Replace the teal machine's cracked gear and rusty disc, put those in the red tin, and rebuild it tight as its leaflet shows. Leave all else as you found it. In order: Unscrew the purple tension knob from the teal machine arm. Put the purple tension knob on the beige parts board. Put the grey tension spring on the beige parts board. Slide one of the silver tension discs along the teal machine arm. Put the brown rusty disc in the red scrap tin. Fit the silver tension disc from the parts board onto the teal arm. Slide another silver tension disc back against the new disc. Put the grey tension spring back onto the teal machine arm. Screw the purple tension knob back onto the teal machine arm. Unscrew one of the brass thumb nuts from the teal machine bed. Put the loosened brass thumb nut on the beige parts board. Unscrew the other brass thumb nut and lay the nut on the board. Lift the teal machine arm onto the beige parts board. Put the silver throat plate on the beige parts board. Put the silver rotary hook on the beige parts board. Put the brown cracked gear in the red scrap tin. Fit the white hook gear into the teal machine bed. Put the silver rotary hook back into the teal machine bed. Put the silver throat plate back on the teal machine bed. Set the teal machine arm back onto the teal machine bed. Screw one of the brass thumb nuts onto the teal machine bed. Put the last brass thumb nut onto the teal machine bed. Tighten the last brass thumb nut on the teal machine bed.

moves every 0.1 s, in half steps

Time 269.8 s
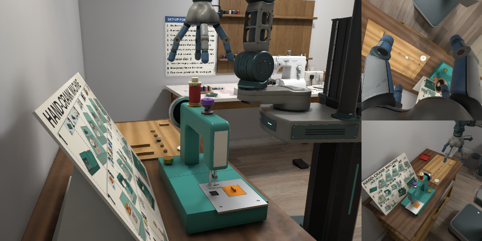C515 R516508475500600500505500400161t500407658i593500658m500593658r407500658e571451517

hold
B500500502
B500500508
B500500516
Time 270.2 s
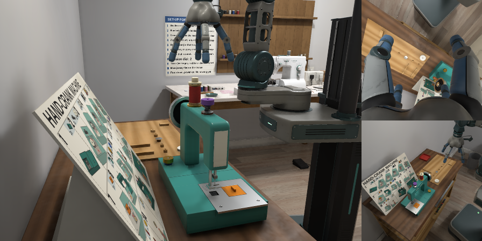C515 R516508475500600500505500400161t500407658i593500658m500593658r407500658e571451517

B501500525
B501500532
B501500539
R502500499 B501500546
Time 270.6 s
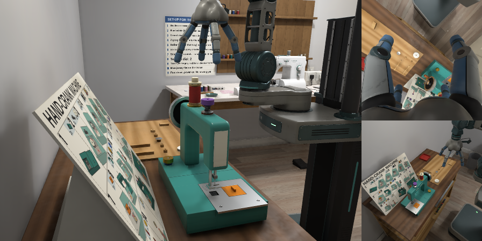C515 R522508463500600500516500401161t500407658i593500658m500593658r407500658e571451512

B502500552
B502500558
B501500563
R502498499 B501500568
